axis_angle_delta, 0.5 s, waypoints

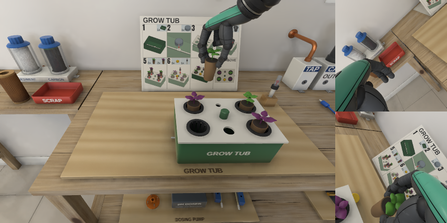R 593 -173 217, 1 0 -100, 86 51 1, 30, tips 15 22 124, 25 67 126, 6 67 125, -10 42 58, -22 41 53. L 458 381 232, 0 1 -100, -99 17 0, 68, tips 15 -5 124, 24 -88 126, 6 -88 125, -10 -40 66, -22 -39 59. Base. Head -6 29. Camera 173 -9 390, 77 -9 -63, -10 -100 2

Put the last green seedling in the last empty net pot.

right position: -11.0 4.4 0.0; rotation: -0.02 0.14 0.99 2.2; gripper: 1.5; thumb: 0.1 0.9 -0.1; index: -0.1 -0.6 -0.1; middle: 0.0 -0.3 -0.1; ring: 0.0 0.0 0.0; little: 0.0 0.0 0.0
left position: 0.0 0.0 0.0; rotation: 0.70 -0.68 0.20 0.1; gripper: 6.8; thumb: 0.0 0.0 0.0; index: 0.0 0.0 0.0; middle: 0.0 0.1 0.0; ring: 0.0 0.0 0.0; little: 0.0 0.0 0.0
base: 0.0 0.0 0.0
